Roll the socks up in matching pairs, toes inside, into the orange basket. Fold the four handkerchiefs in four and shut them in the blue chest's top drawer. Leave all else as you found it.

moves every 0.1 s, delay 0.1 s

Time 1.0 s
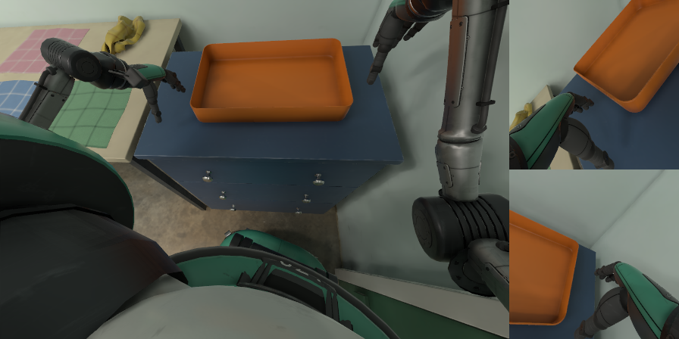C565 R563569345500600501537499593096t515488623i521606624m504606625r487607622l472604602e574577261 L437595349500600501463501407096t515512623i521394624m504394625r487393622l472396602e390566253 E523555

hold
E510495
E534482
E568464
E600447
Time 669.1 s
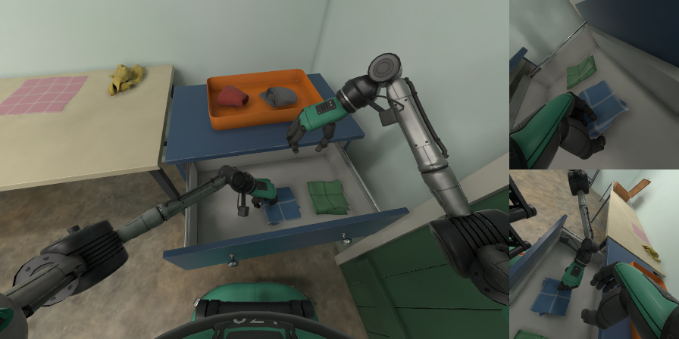C554 R540593336500600500400500499045t515517625i521577626m504577625r487578622l472579609e595579271 L514659327500600500402500481019t515477624i515430625m506457574r490460566l478461559e432589269 E500545

hold
L500500500
L500502500
L500504500
L500503500
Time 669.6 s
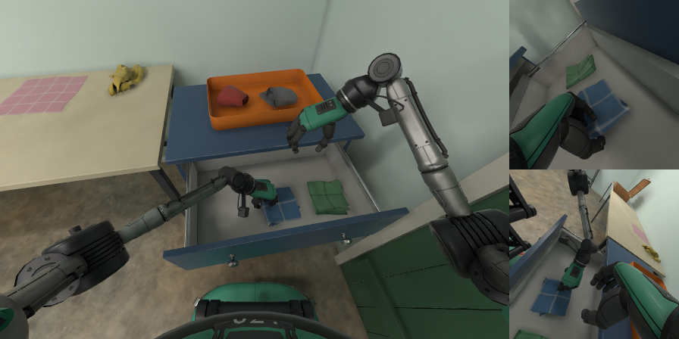C554 R540593336500600500400500499045t515517625i521577626m504577625r487578622l472579609e595579271 L514660327500600500402500481019t515477624i515430625m506457574r490460566l478461559e432589269 E500545

L500501500
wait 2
Lt500498500i500503500
Lt500496500i500505500
hold
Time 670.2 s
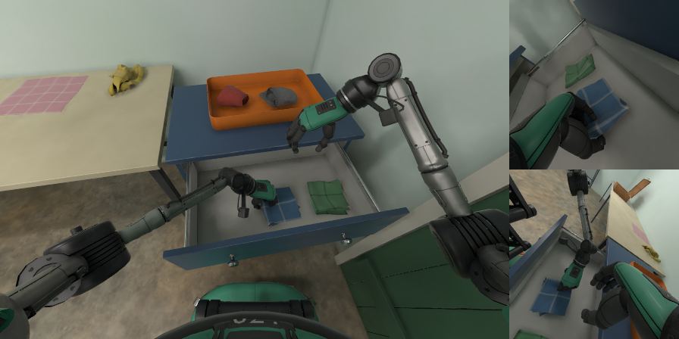C554 R540593336500600500400500499045t515517625i521577626m504577625r487578622l472579609e595579271 L514661327500600500402500481018t515477624i515430625m506457574r490460566l478461559e433589269 E500545

Lt500497500i500505500
Lt500497500i500504500
hold
Lt500497500
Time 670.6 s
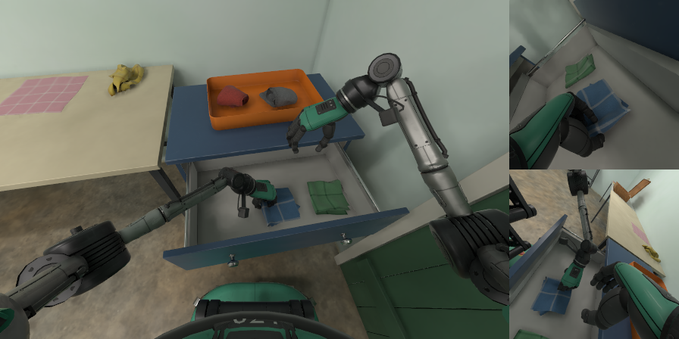C554 R540593336500600500400500499045t515517625i521577626m504577625r487578622l472579609e595579271 L514661327500600500402500481011t515473624i515436625m506457574r490460566l478461559e433589269 E500545

Lt500497500
Lt500492498i501510497m500500499r500500499l501499499
Lt501484495i503519494m500500497r500500497l501499498
Lt502479492i504523491l501500497
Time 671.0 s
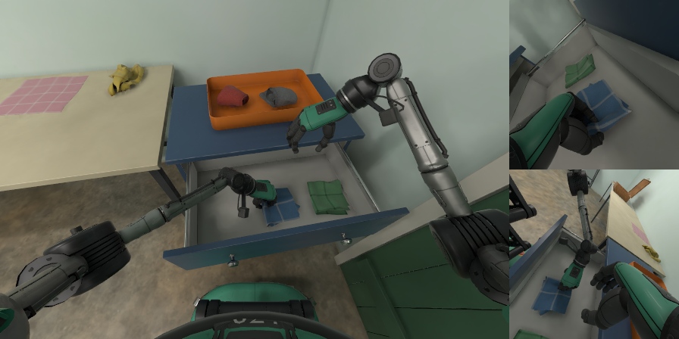C554 R540593336500600500400500499045t515517625i521577626m504577625r487578622l472579609e595579271 L514661327500600500402500481005t516468624i516440625m506457574r490460566l479461559e433589269 E500545

Lt502483494m500500497r500500497l500500497
Li503516493m500500497r500500497
Lt502482493i503517492m500500497r500500497l501499498
Lt502482493i503518492m500500497r500500497l501499498
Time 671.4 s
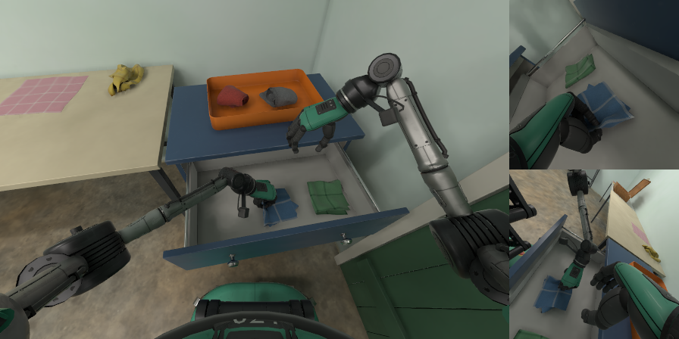C554 R540593336500600500400500499045t515517625i521577626m504577625r487578622l472579609e595579271 L514661327500600500402500481000t516462622i517447623m506457570r490460562l479461556e433589269 E500545

Lt502481492i503519491m500500497l500499498
Lm500500497r500499497l500500498
L500499500t501480492i502519491m500500497l500500498
L500494500l500499498
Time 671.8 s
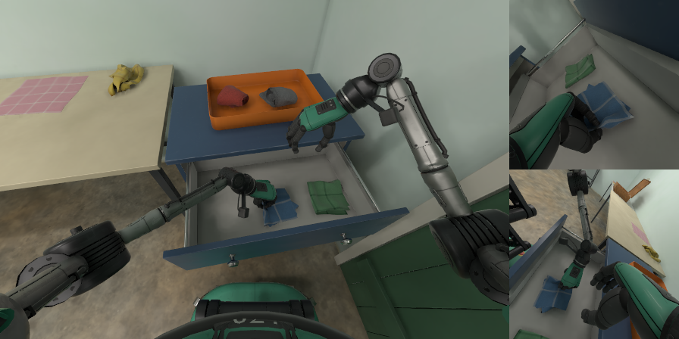C554 R540593336500600500400500499045t515517625i521577626m504577625r487578622l472579609e595579271 L514661327500600500402500481000t516462622i517448624m506457566r490460558l479459553e433589269 E500545

L500489500i503520491m500499498r499499499
L500487500
L500488499t502479492m500499499r500498499
L500488499i503521490
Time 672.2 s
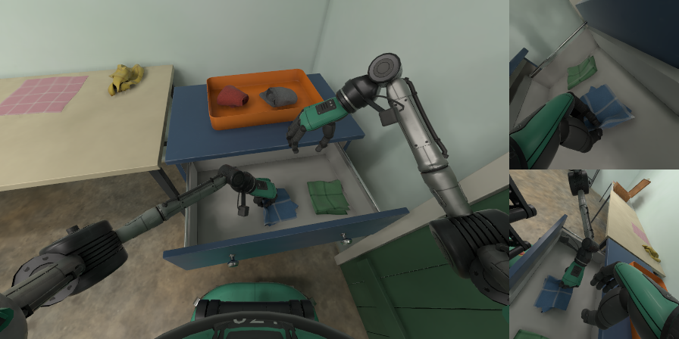C554 R540593336500600500400500499045t515517625i521577626m504577625r487578622l472579609e595579271 L514657327500600500402500481000t516463623i518448624m506456563r490459557l478459551e431589269 E500545

L500487500t502478491
L500487500
L500487500t502477490i504522489
L500487500
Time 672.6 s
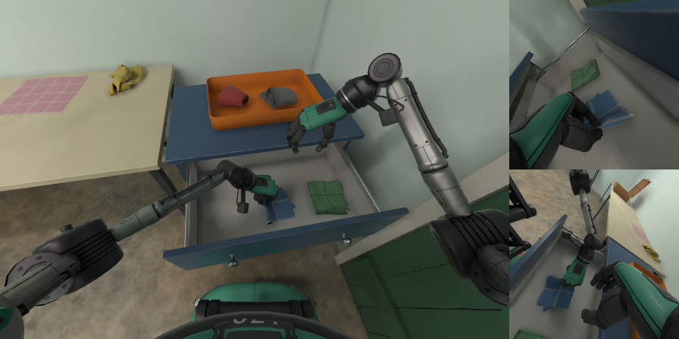C554 R540593336500600500400500499045t515517625i521577626m504577625r487578622l472579609e595579271 L514652327500600500402500481000t516463623i517448624m506455563r490457556l478458551e430588269 E500545

L500488500
hold
L500498500
hold
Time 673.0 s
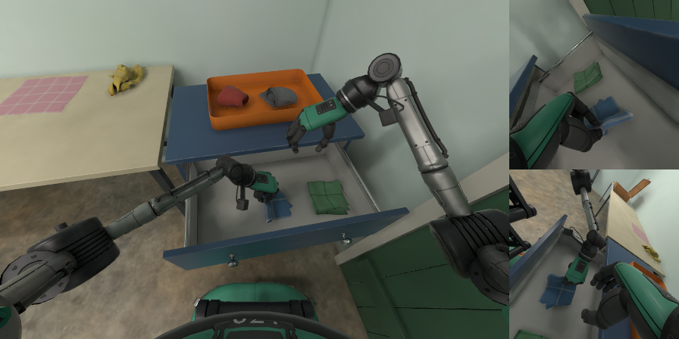C554 R540593336500600500400500499045t515517625i521577626m504577625r487578622l472579609e595579271 L514648327500600500402500481000t515463623i517448624m506455563r490457556l478458551e428587270 E500545

hold
L497489499
L495479499
L493474499
L493475499
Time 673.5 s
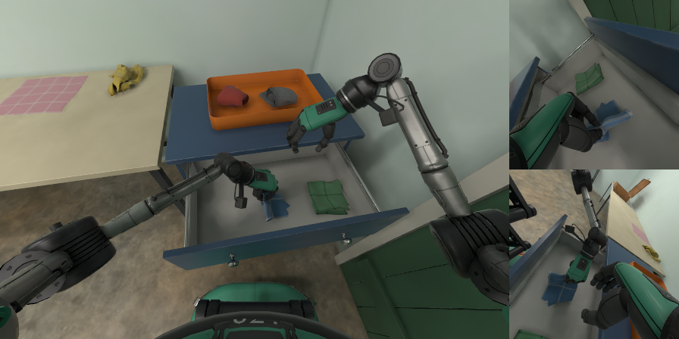C554 R540593336500600500400500499045t515517625i521577626m504577625r487578622l472579609e595579271 L514645327500600500402500481000t515463623i517448624m506455563r490457556l478458551e426586270 E500545

L493475499
L494475499
L494474499
L493475498499500501500
